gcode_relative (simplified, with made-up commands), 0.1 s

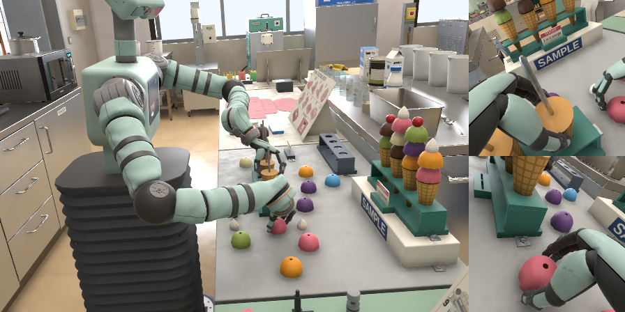R 435 -249 821, -27 27 -92, 71 70 0, 52, tips 13 7 105, 18 71 105, 3 72 105. L 434 -120 918, -2 -42 -91, -100 4 1, 45, tips 13 -8 104, 18 -66 105, 4 -64 105. Base. Camera 317 -1215 1398, 1 94 -35, 100 -3 -6

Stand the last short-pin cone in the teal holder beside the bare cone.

T1 G91 G1 X0.0 Y0.0 Z0.0 A0.0 B0.0 C0.0 S44.0
T1 M100 (thumb) 0.1 1.3 0.0
T1 M100 (index) 0.0 -1.3 0.0
T1 M100 (middle) 0.0 -1.3 0.0
T2 G91 G1 X0.5 Y0.1 Z-0.9 A0.0 B0.0 C0.0 S49.2
T2 M100 (thumb) 0.2 2.0 0.1
